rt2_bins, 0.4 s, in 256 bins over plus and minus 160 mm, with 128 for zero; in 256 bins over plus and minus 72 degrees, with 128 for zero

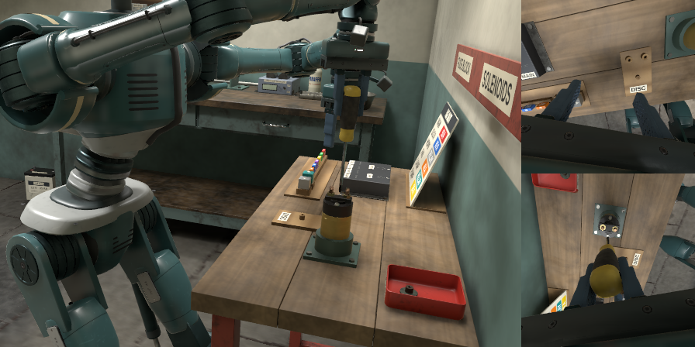R 449 123 279, 0 1 -100, -85 -53 -1, 29. L 388 289 183, -1 0 -100, -22 -98 0, 74. Base. Camera 705 -766 428, -41 86 -30, 89 45 6

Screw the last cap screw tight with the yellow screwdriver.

0 127 127 128 128 127 213 255 128 128 128 128 128 128 84 128 128 128
